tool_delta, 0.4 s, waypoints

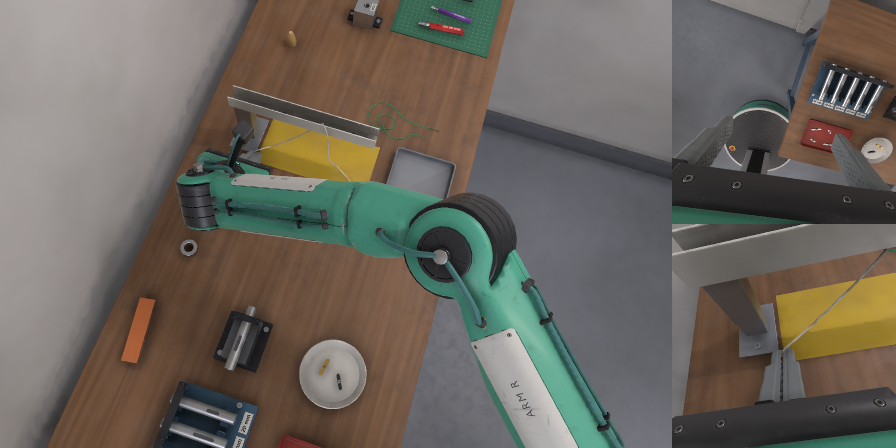R -110 865 450, 22 70 68, 95 0 -31, 1. L -199 588 -221, 0 100 0, 19 0 98, 110. Camera 890, 4 93 36, 100 -4 0

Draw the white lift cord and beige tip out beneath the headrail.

R513527520501490500499 L499500500
